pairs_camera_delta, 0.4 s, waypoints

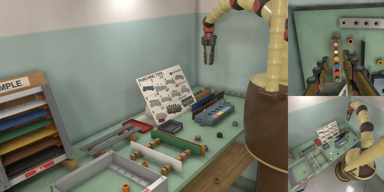R 463 -246 1874, 7 95 31, 73 17 -66, 30. Base. Camera 1483, -7 -94 -33

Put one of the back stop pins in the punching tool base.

position x=+11 y=+154 z=+54 rotation rx=+0.3 ry=+0.0 rz=+0.0 | base forward=+0 left=+0 turn_left=+0.0
